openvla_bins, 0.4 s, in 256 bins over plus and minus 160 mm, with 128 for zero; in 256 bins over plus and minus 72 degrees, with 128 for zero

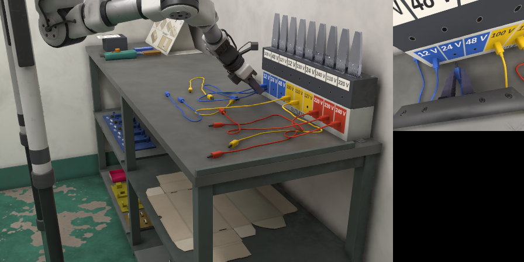R 209 -141 1580, 64 60 47, 33 34 -88, 14. Base. Camera 489, -1 -93 -36

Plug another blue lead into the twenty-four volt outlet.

138 129 131 128 127 127 1 128 128 128
